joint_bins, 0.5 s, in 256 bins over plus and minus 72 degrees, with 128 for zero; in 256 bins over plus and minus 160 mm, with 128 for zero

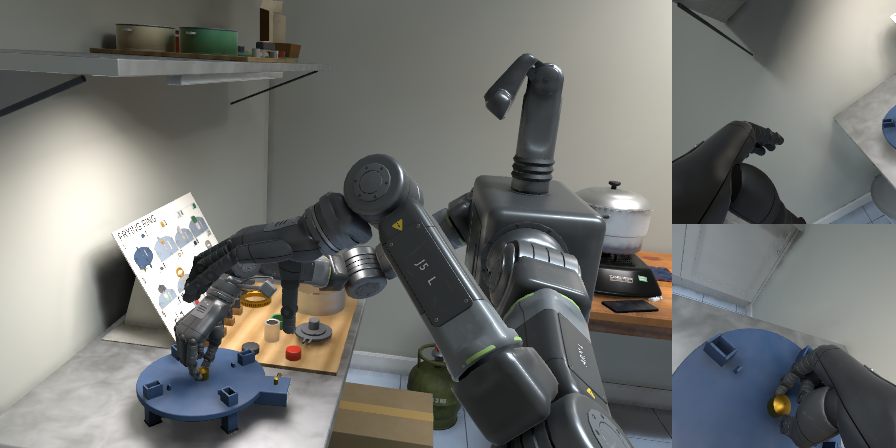R joints 54 3 -45 69 50 -71 -18, 549 63 932, 0 0 -100, 50 87 0, 5, tips 2 32 123, 20 60 125, 7 44 69, -10 42 62, -21 40 55. L joints 11 81 28 133 75 -83 38, 372 364 1222, 30 0 -95, -95 0 -30, 96, tips 15 12 123, 21 -106 124, 4 -106 125, -13 -107 122, -28 -104 102. Torso joints 359. Base. Camera 182 963 1510, 13 -95 -28, -99 -15 5

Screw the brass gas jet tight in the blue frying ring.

128 128 128 128 128 128 128 41 125 109 133 125 147 133 128 128 128 128 128 128 128 128 128 128 128 128 128 128 127 128 255 128 128 128 128 128 128 128 128 128 128 128 128 128 128 128 128 128 128 128
